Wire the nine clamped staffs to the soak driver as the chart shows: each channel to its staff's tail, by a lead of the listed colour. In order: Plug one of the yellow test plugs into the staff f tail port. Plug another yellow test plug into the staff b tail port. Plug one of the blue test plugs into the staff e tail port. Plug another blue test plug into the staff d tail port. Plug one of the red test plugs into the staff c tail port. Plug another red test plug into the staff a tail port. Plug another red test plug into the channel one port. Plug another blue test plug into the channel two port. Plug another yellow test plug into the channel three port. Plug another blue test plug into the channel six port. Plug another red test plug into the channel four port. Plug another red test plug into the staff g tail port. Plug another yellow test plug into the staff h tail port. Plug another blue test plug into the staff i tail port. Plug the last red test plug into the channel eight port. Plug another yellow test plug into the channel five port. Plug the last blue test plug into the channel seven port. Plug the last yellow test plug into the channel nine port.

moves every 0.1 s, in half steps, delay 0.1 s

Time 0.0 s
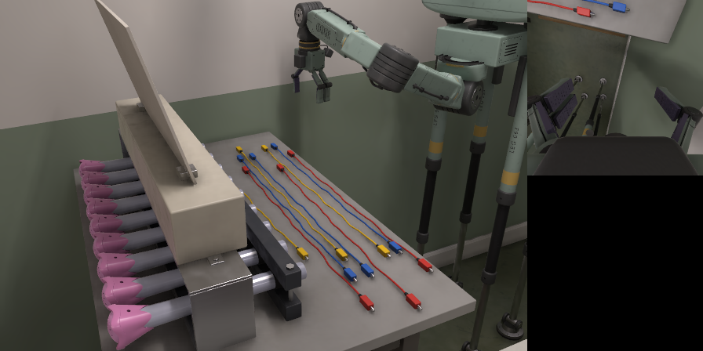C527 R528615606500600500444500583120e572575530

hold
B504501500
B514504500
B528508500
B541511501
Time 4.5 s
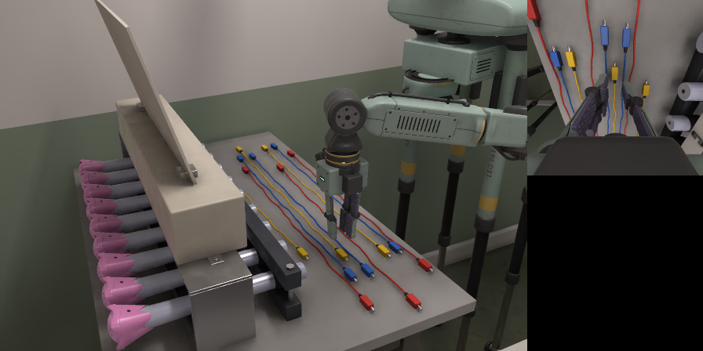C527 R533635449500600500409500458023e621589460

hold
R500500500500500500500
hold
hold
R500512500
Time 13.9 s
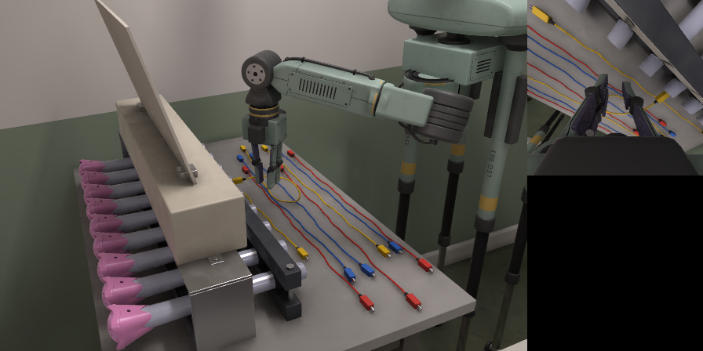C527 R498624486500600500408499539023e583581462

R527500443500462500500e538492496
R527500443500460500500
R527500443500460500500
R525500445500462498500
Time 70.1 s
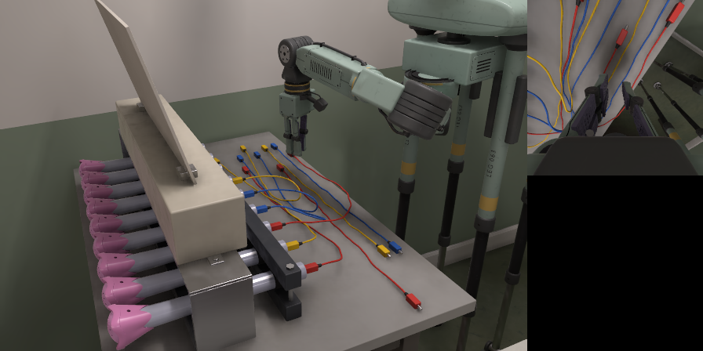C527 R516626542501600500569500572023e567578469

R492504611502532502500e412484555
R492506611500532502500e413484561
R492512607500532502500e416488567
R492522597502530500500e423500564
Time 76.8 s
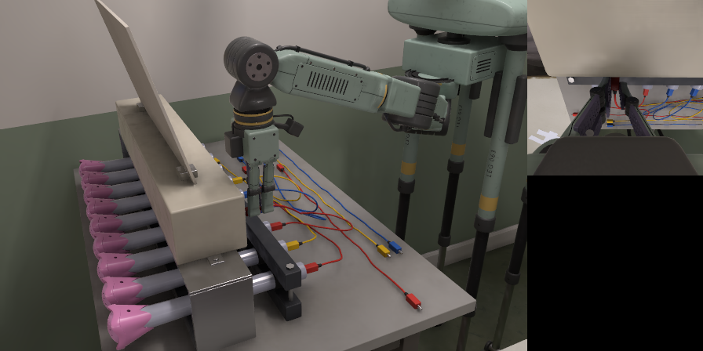C527 R493605428500600500459500591012e567576469

R489500496
R489500496
R489500496
R487500496
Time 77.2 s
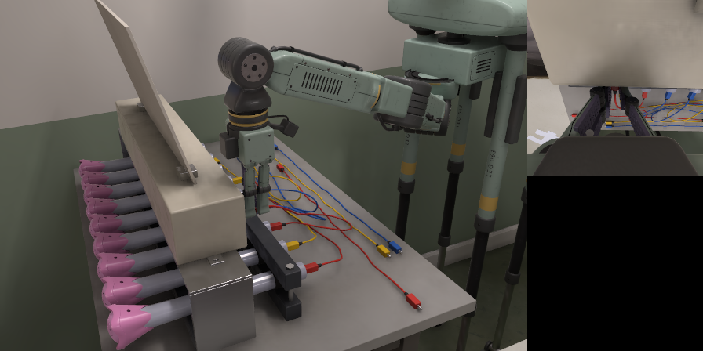C527 R491605427500600501458500591012e563577471

R485500494
R483500493
R481500493
R481500493
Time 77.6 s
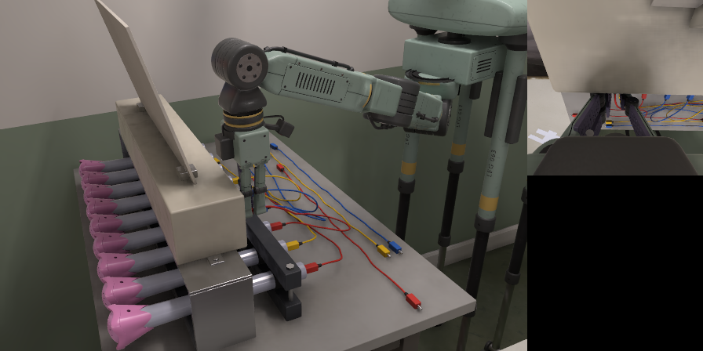C527 R490605426501600501458500591012e558577474

R481500493
R476500490
R498502500498500502500
hold
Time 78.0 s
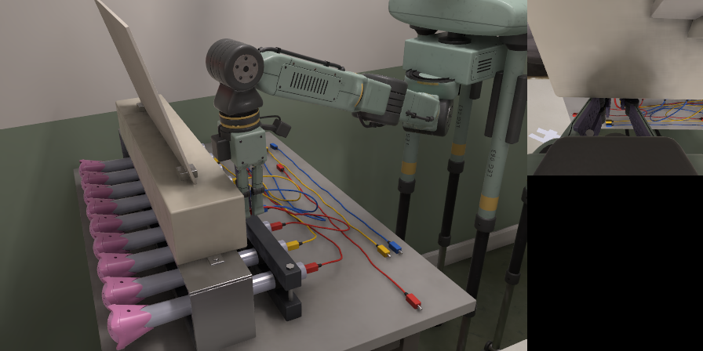C527 R490605426502600501457500591012e556577475

hold
hold
hold
hold
R500500502498500502500
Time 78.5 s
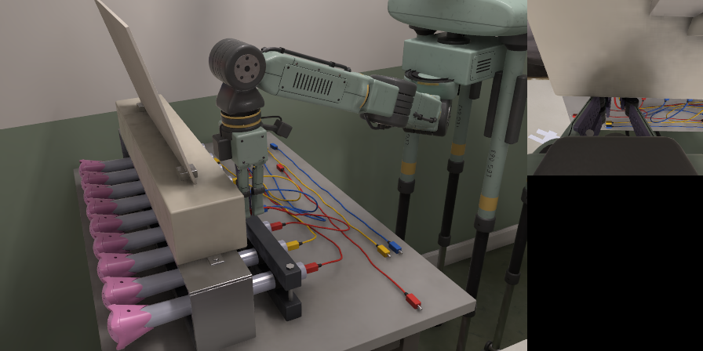C527 R490605426501600501458500591012e558577474

R503500504
hold
hold
R500500500500500500500
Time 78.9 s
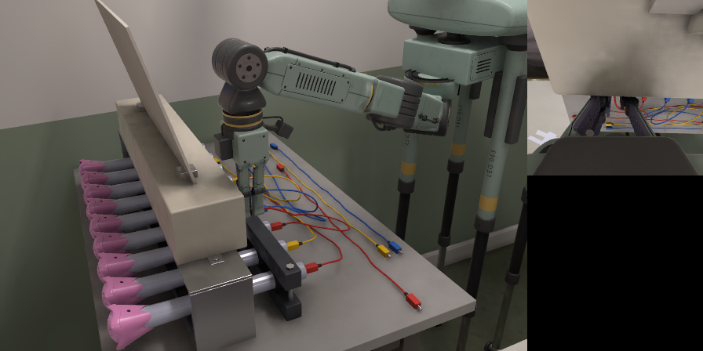C527 R490605426500600500457500590012e560577472

hold
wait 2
R500500502500500500511
hold
hold
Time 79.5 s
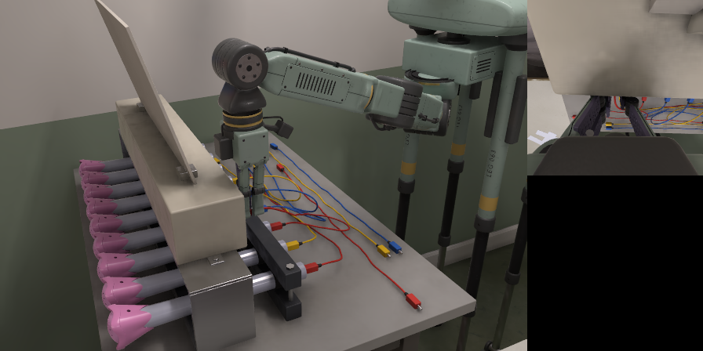C527 R490605426500600499457501590013e561577472

hold
R502498500
R509482503
R520460511
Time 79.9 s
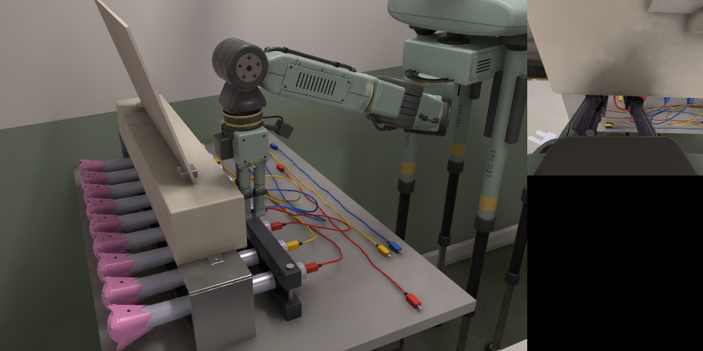C527 R490605426500600499457500590023e561576472

R521456541502510500500
R518466574502522500500
R510486596500528500500e559490478
R501502605500530500500e548498482
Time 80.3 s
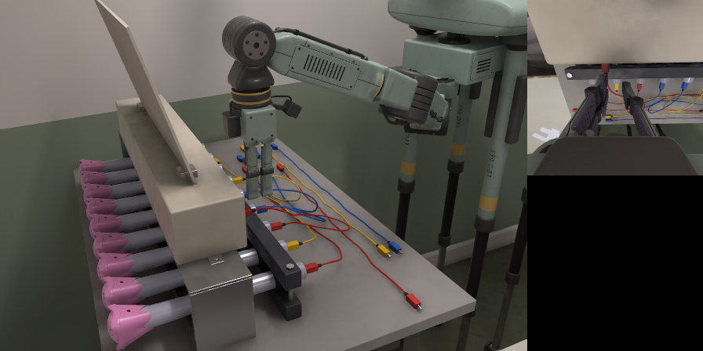C527 R494597437500600499467500594023e571573469

R496514610502532500500e532504486
R496520610504532499500e520510488
R496522608504532499500e511512492
R494524610502532500500e503512493
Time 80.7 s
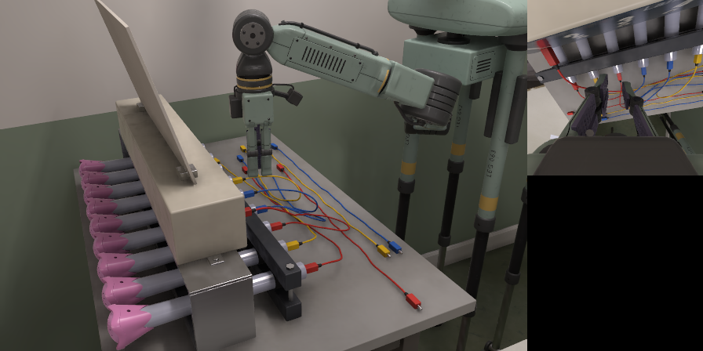C527 R494600460500600499488501599023e577574467

R494526610502532500500e497510496
R494526610504532499500
R495526606504532499500
R494526609502532500500
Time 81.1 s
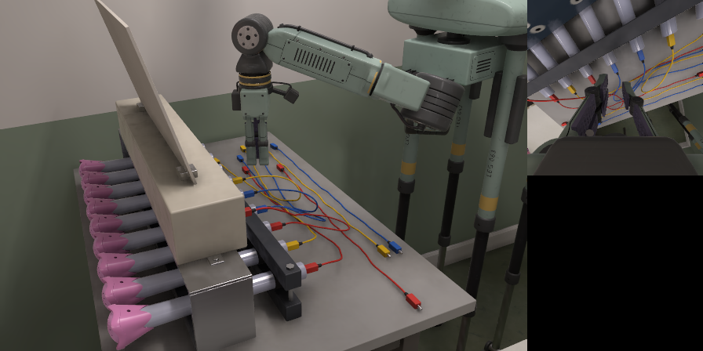C527 R493605482500600500512500599023e575577466

R494526609502532500500e469508507
R494526610502532500500e464504512
R495524606502532500500e460504515
R495524606502532500500e454510516
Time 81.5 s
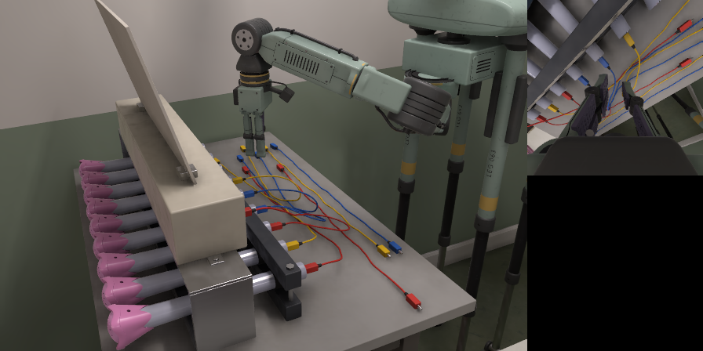C527 R492611505500600500534500594023e568578468

R495524606502532500500e449508521
R496526610502532500500e445506525
R496526608502532500500e442502532
R495524606500532500500
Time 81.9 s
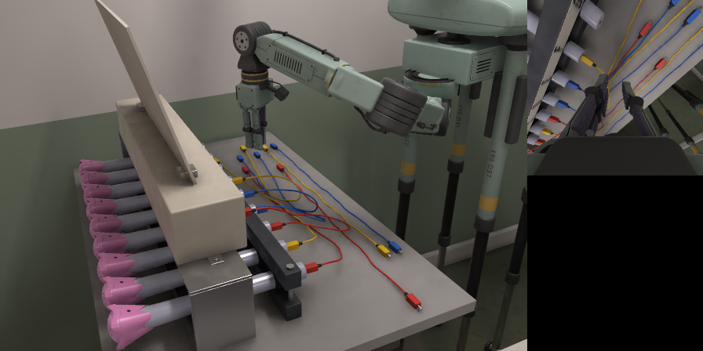C527 R491616528500600500555500583023e557579474

R496524608500532500500
R496526608502532500500
R495526604502532500500e439506549
R495526604502532500500e442504552
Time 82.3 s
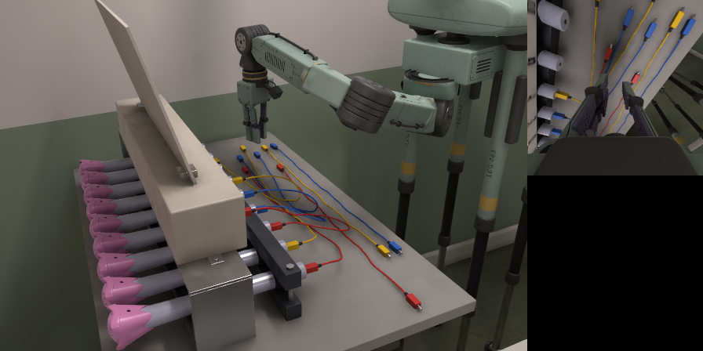C527 R490621550501600500573499568023e543581483

R495534602502532500500
R495544592500530500500
R497548557500524502500
R500548526502518502500
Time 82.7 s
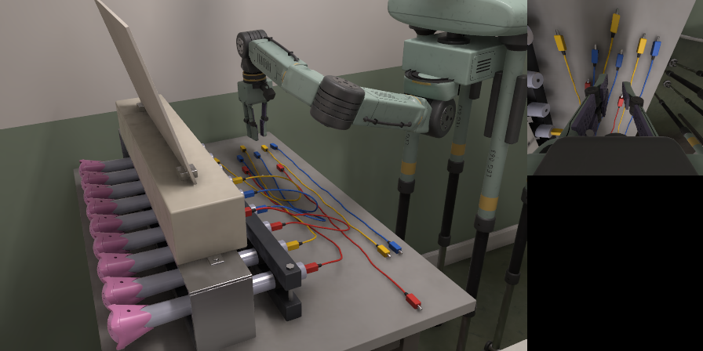C527 R489629571501600499587499550023e532584494

R500532502502510500500
R500514498
hold
hold
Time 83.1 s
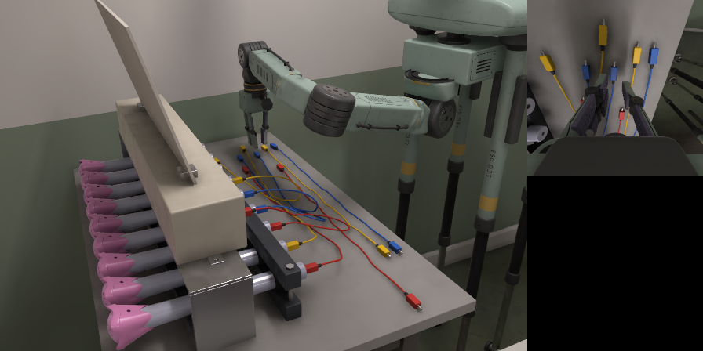C527 R489635572501600500590499544023e531587493

hold
R498512498500504502500e503500495
R498526498500508502500e503506493
R497536496500510502500
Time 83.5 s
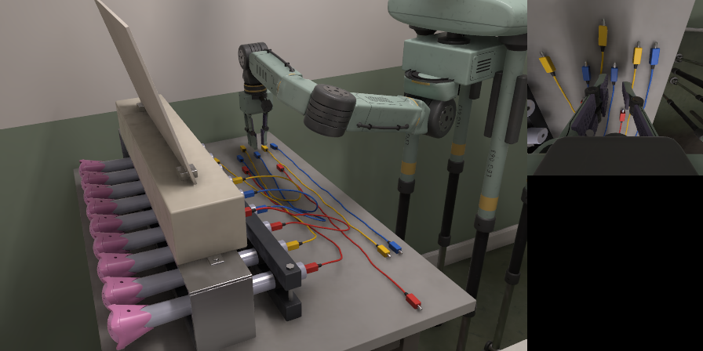C527 R489637572500600500591500542023e532588493

R497538496500508502500
R500534498
R500526500500502500500
R500514500
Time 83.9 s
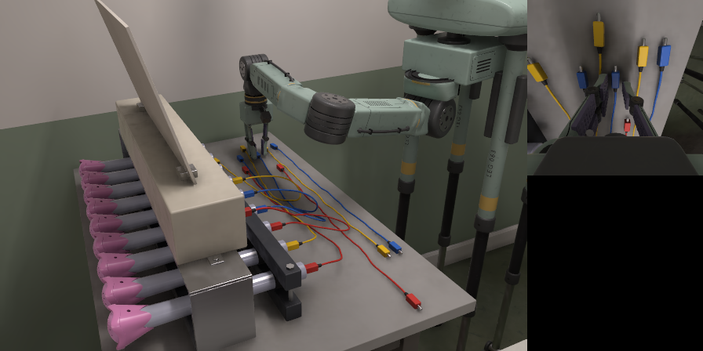C527 R489644571500600500592500538023e531592492

hold
hold
R500498500500500500477
hold
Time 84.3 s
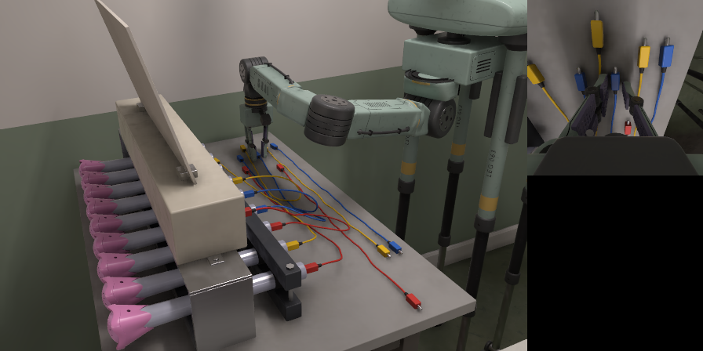C527 R489645571500600500593500538023e531592492

R500500500
hold
hold
hold
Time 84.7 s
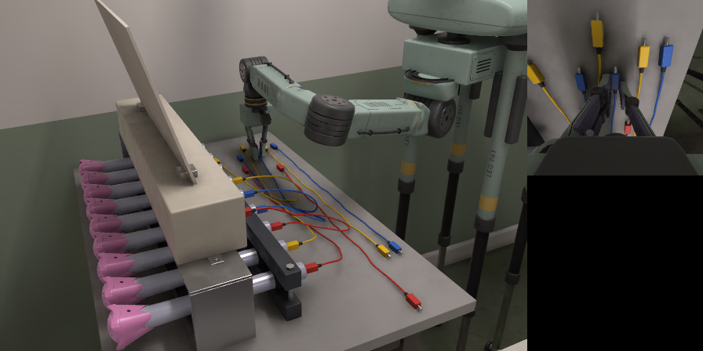C527 R489645571500600500593500538012e531592492

hold
hold
R501476496500498500500
R502450489500496500500
R504422477500484500500e519458493
